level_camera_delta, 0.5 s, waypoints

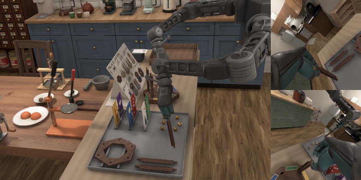R 114 761 1605, 2 100 0, 22 -1 -98, 28, tips 15 26 124, 24 68 125, 6 68 125, -10 40 66. L 90 753 1109, 26 97 -5, 21 0 98, 0, tips 15 -35 123, 17 -56 125, 7 -44 68, -10 -41 60. Base. Camera 988, -4 48 88, 100 7 0

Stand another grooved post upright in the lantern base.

R514464487482531493499t500500500i500500500m500500500r500500499 L509497527503534523500t500495499i500505498m500499498r500499498 B500500500
